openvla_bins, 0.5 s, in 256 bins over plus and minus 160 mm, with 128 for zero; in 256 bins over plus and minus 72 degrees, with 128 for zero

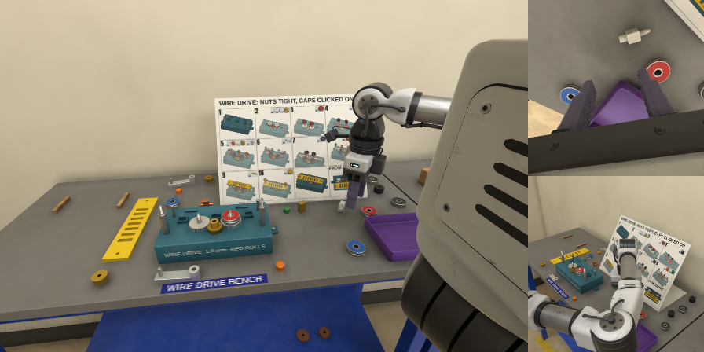R 217 50 610, 2 88 47, 57 -40 72, 51. Base. Camera 412, -1 -88 -47

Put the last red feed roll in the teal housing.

169 128 157 127 140 134 119 128 128 128
